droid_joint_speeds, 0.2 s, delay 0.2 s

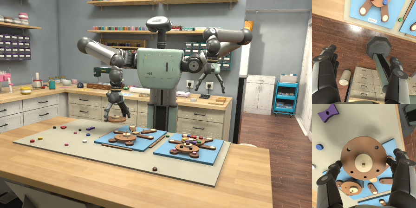R joints 109 33 -115 110 -71 10 18, 495 -159 954, 0 0 -100, -84 54 0, 109, tips 0 -65 146, 23 78 145, 0 62 147, -23 78 145. L joints 167 60 -145 130 -84 34 -125, 373 351 1133, 0 0 -100, 0 -100 0, 126, tips 0 76 145, 23 -74 147, 0 -74 147, -23 -74 147. Torso joints 744. Base. Camera 1864 349 1324, -96 -20 -19, -21 98 4

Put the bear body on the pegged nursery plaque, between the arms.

[-0.16, -0.42, 0.17, -0.44, -0.11, 0.06, 1.41, 0.25, 0.000, 0.000, 0.000, 0.000, 0.000, 0.000, 0.000, 0.000, 0.000, 0.000, 0.000, 0.000, 0.00, -0.01, 0.00, 0.00, 0.00, 0.00, 0.00, 0.00, 0.000, 0.000, 0.000, 0.000, 0.000, 0.000, 0.000, 0.000, 0.000, 0.000, 0.000, 0.000, 0.000, 0.000, 0.000, 0.00]
